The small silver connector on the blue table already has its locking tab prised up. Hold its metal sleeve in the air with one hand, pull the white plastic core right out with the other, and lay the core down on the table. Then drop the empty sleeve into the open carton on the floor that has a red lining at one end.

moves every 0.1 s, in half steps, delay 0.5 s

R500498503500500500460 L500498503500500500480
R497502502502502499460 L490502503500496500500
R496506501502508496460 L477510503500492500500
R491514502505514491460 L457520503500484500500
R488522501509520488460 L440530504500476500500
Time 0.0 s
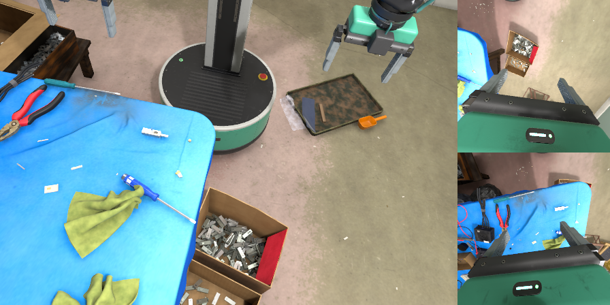C557 R441618398500600500598500482110e390575475 L580618381500600500598500482110e642575449

R486528501511524484500 L422536505500470500500
R486530501512528483500 L414542504500466500500e447500465
R484530502512530483500 L410544504498464501500
R484530502511530484500 L411542506498464501500
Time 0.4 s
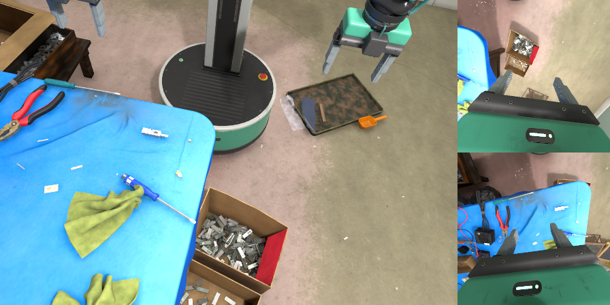C557 R440619398502600501598498478060e390575475 L576619381500600501599500487090e641576448

R486530501511528481500 L411544506500464500500
R487530500511528481500 L410544504500464500500e429508464
R484530499512530483500 L412546505498464501500e429508467
R486530498512530483500 L414544506498464501500e428514470
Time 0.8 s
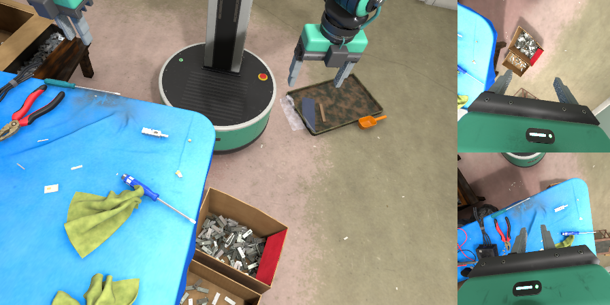C557 R437626397517598509589489457030e387582476 L557630382500600500599500514090e629576439

R487528500512528483500 L412544505500464500500e425518472
R486530498512528483500 L412544505498464501500e421520473
R486528498511530481500 L412544505498464501500e419520477
R488528497511530481500 L412544505498464501500
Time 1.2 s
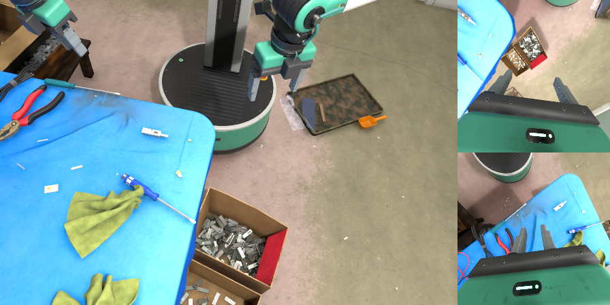C557 R434633397530595512577483439030e385587477 L539639382500600501593499538090e618578434

R486528498512528483500 L412542505498464501500
R488528497512528483500 L412544505500464500500
R486528495512530483500e492524509 L414544504500464500500e408530493
R486528495512530483500e493522511 L414544504498466501500e408528499
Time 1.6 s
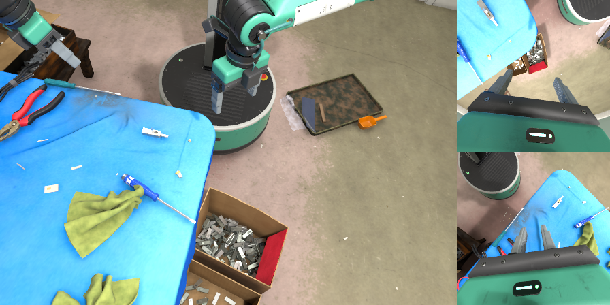C557 R430641396547587511556480420030e381595480 L517650383500600500576499565090e597581426

R488528497512528483500 L414544506498466501500e410532504
R488530497512528483500 L414544506498464501500
R486524495511528484500 L421540503498466501500
R489522496507524487500 L431534503498472501500
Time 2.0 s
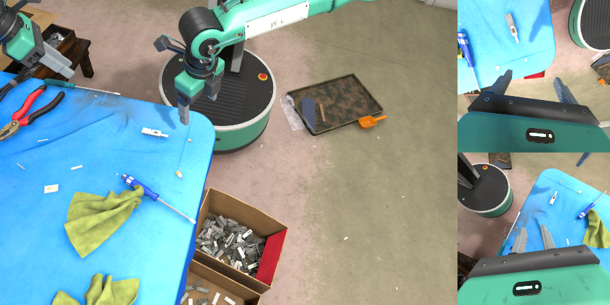C557 R427646395559580508537481409030e379600483 L500659383501600501558499581090e583586424

R493514498507518489500 L448526505498478501500
R494508499505512494500 L467516503498486501500
R500504500502506496500 L483508501498492501500
hold
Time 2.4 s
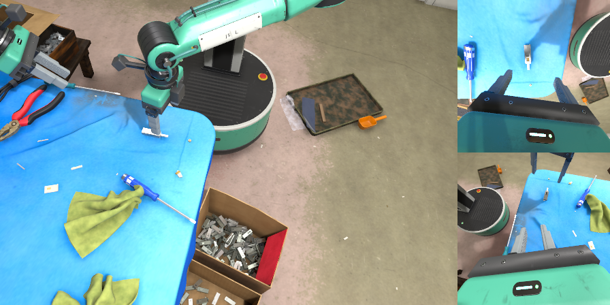C557 R423653394570571501514487402030e376605486 L480669384501600501534499594090e563593425

hold
hold
hold
hold
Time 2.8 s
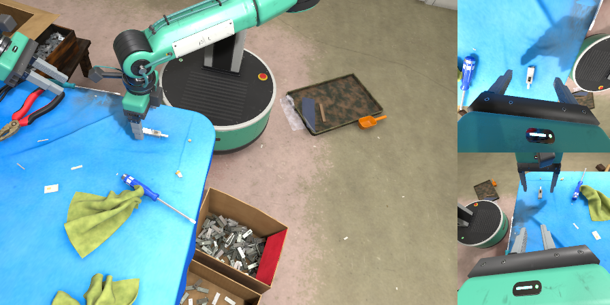C557 R421657393575566495501491400030e375609489 L469675384501600500519500598090e548599428

R504496505 L505496504
R504494505 L505494504
hold
hold
hold
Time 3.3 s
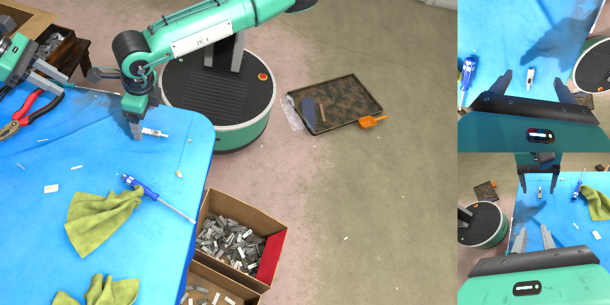C557 R421657393575565495501491400030e375609489 L469675384500600500519500598090e548599428

L505508496500500500460
L507516492500500500460
L504526492500498500460
L504530495500498500475e485520507
L503526498
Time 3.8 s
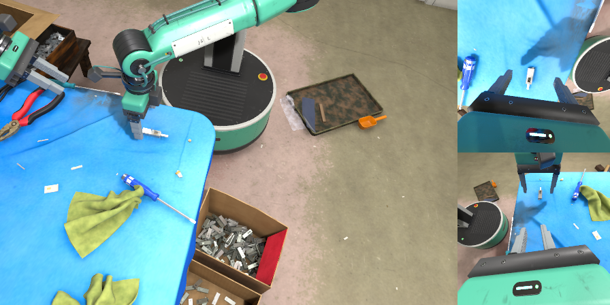C557 R422656393575566495501491400030e374609489 L469675384500600500519500598090e549599428

L503518500
L504512502
L503506500
hold
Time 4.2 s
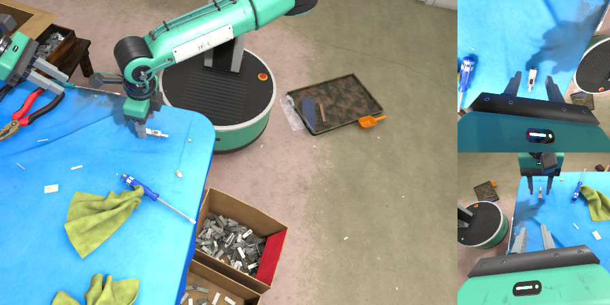C557 R422657393575566495501491400030e374609489 L470678383501600500518500598045e548602428

hold
L502498503498500501462
hold
hold
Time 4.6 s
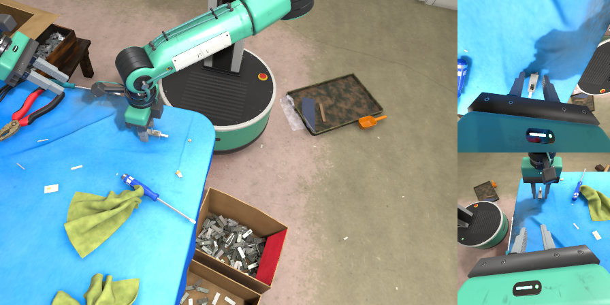C557 R422657393575566495501491400030e374609489 L470683382501600500518500598038e547604429

hold
hold
hold
L501484502
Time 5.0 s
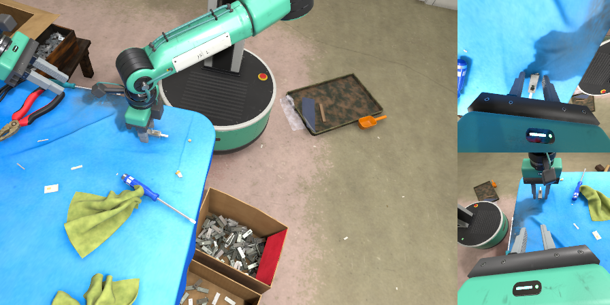C557 R421657393575566495501491400030e374609489 L470684382500600500518500598023e547604428

L504470502500502500500
L519454498500510500500
L538444496501520502500
L558442490501530502500e552464485
L574452488502534499500
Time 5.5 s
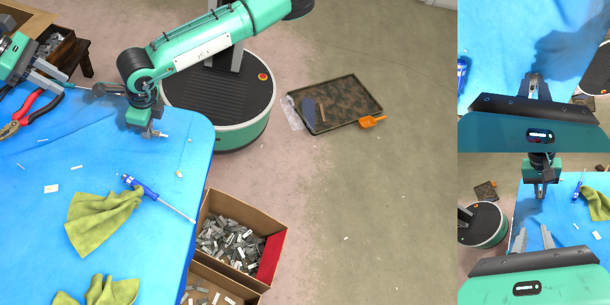C557 R421657393575566495501491400030e374609489 L470683382500600500518500598016e547604428

L584464488502538499500
R504498502500502500500 L584478488500538500500
R514500499 L571486487500538500500
R526500498502502499500 L552492492500540500500e536494497
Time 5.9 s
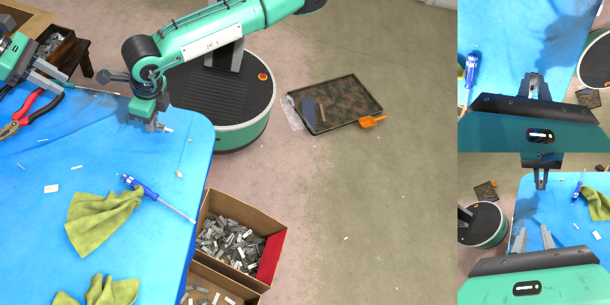C557 R421657393575565495501491400030e374609489 L475673381499600500529500596016e553599427

R542502492502504499500 L528496496500550500500
R557502489500506497500 L510496500500564500500
R569502487502506496500e517504479 L504498502499580498500
R574504488504506495500e520504474 L503498500499592498500
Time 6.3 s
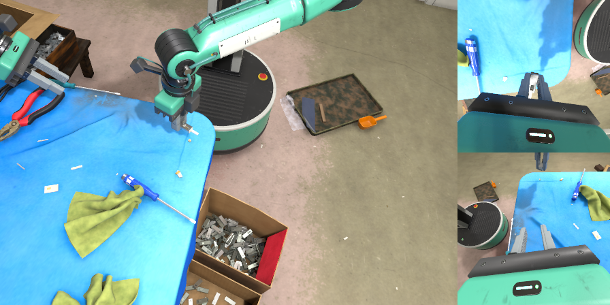C557 R423657393575565494500491400030e374609489 L494667378500600500558500581016e573593423

R576504487503506498500e522506476 L501500502500598500500
R576504487503506498500e523508474 L502500503500598500500
R576504487502506496500e525508470 L502498503500598500500
R573504486502508496500 L501496502500598500500
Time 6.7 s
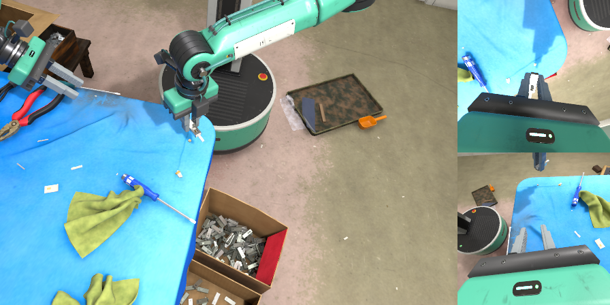C557 R434658390577564492496493400030e376610486 L498666377500600500589500545016e576593423

R575504485502508496500 L501498502500600500500e492508499
R576504487502506496500 L501498502500598500500
R576504487502506496500 L501498502500598500500
R573504486502508496500 L502498503500598500500e494510499
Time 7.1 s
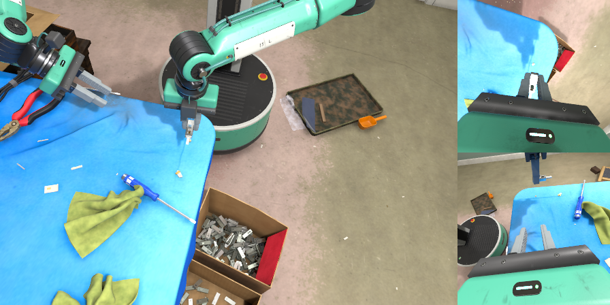C557 R450659387578562490491495400030e381611481 L498666377500600500596500472016e577595423

R566504487502508496500 L504498502498590501500
R555502490502506496500 L501496502498580501500
R541500494e524502479 L501498502500564500500
R526500498502502499500 L501498502499544498500
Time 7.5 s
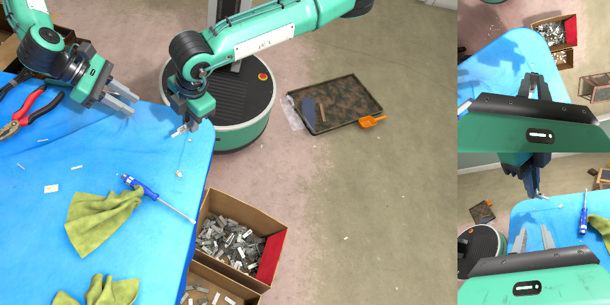C557 R467661383579560487486498401030e386613475 L498666377500600501551500414016e577597423

R514498499 L501498502499524498500
hold
hold
hold
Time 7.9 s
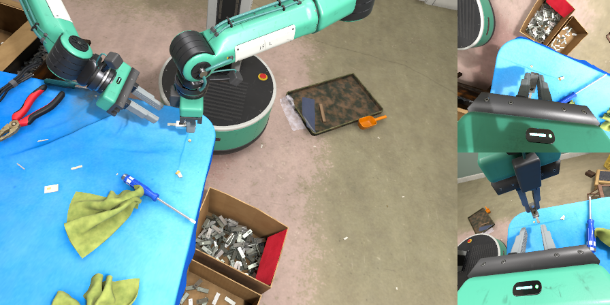C557 R478662381580558485482500402030e391614471 L498666377500600500497500400016e577598423

hold
hold
R500498503
hold
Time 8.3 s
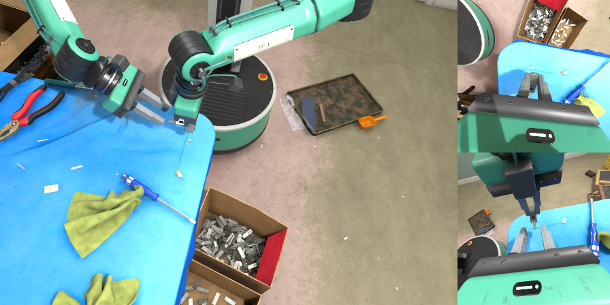C557 R480662380580558485481500402030e393614469 L498666377501600500482500402016e577598423

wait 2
R504504499
R509510498
R513514497498498501500
R518516496
R519512498500498500500
R516508501
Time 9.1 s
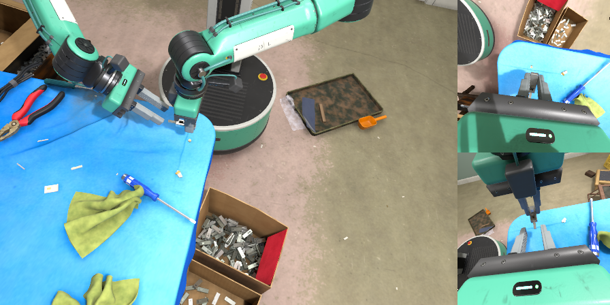C557 R480662380580558485481500402030e392614469 L498666377501600500482500402016e577598423

R511504501
R508502501
hold
hold
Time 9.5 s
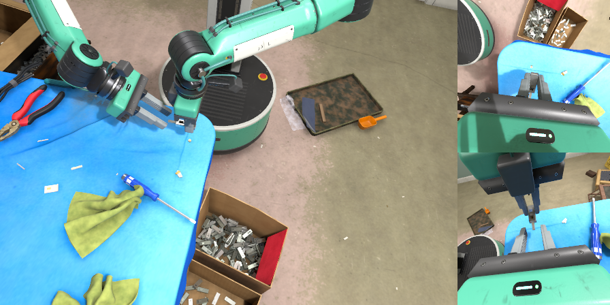C557 R482665379580558485482500402030e395616468 L498666377501600500482500402016e577598423

R501498502500500500470
hold
hold
hold
